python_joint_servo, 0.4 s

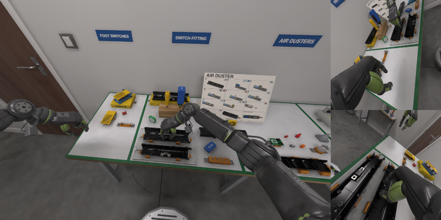R joints 55 14 -64 66 86 -67 -53, 488 26 42, -9 2 -100, -2 100 2, 7, tips 16 32 124, 16 63 126, 7 45 63, -10 43 56, -22 41 51. L joints 32 85 -43 91 116 -56 -57, 421 443 141, 0 0 -100, -65 76 0, 18, tips 15 -24 124, 15 -70 125, 6 -43 74, -10 -40 66, -22 -39 60. Torso joints 465. Base. Camera 103 9 637, 71 5 -70, 7 -100 0
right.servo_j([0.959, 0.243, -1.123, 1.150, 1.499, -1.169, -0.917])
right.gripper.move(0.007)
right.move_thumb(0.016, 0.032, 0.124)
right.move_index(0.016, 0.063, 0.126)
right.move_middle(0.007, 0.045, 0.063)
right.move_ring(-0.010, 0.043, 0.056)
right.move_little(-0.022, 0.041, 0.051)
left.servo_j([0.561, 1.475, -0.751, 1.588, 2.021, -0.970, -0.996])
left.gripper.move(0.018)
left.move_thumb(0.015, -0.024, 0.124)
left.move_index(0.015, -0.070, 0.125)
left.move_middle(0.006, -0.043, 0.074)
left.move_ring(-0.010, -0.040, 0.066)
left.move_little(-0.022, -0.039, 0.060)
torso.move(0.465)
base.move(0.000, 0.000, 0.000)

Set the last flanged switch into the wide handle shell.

right.servo_j([0.979, 0.237, -1.167, 1.141, 1.495, -1.150, -0.872])
right.gripper.move(0.000)
right.move_thumb(0.017, 0.043, 0.121)
right.move_index(0.017, 0.051, 0.121)
right.move_ring(-0.011, 0.042, 0.056)
right.move_little(-0.021, 0.041, 0.051)
left.servo_j([0.563, 1.474, -0.750, 1.586, 2.020, -0.974, -0.995])
left.move_thumb(0.015, -0.023, 0.124)
torso.move(0.464)
